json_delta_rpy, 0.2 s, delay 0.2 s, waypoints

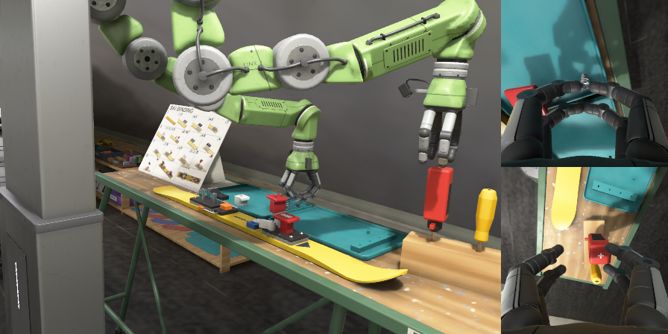R 475 -465 1110, -2 2 -100, 96 27 -1, 61, tips 18 -38 146, 18 39 146, -18 39 146, -18 -39 146. L 606 -1 892, 1 0 -100, 92 -39 1, 9, tips 18 13 130, 18 -12 130, -18 -7 131, -18 6 131. Base. Camera -359 -856 1249, 65 73 -20, 75 -66 4

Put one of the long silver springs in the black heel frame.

{"right": {"position": {"x": 0.1, "y": -0.1, "z": -0.2}, "rotation": {"roll": 0.5, "pitch": 0.1, "yaw": 0.7}, "thumb": {"thumb_x": 0.0, "thumb_y": -0.8, "thumb_z": -0.1}, "index": {"index_x": 0.0, "index_y": 1.4, "index_z": 0.0}, "middle": {"middle_x": 0.0, "middle_y": 1.2, "middle_z": 0.0}, "ring": {"ring_x": 0.0, "ring_y": -0.2, "ring_z": 0.0}}, "left": {"position": {"x": 0.2, "y": -0.1, "z": 0.0}, "rotation": {"roll": 0.7, "pitch": 0.0, "yaw": 0.6}, "grip": 0.00, "thumb": {"thumb_x": 0.0, "thumb_y": -2.6, "thumb_z": -0.5}, "index": {"index_x": 0.0, "index_y": 2.8, "index_z": -1.1}, "middle": {"middle_x": 0.0, "middle_y": 4.0, "middle_z": -2.4}, "ring": {"ring_x": 0.0, "ring_y": -4.0, "ring_z": -2.5}}, "base": {"forward": -0.2, "left": -0.3, "turn_left": 0.0}}
